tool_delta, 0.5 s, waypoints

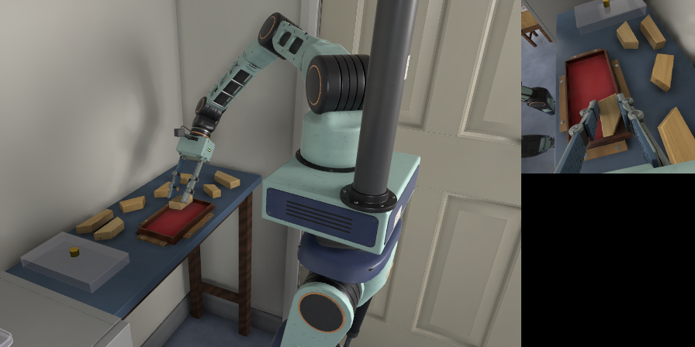R -231 574 1079, -27 77 -58, -91 0 42, 36. Base. Camera 625, 1 42 91, 100 -2 0

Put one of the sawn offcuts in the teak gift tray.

R496501503499500501490
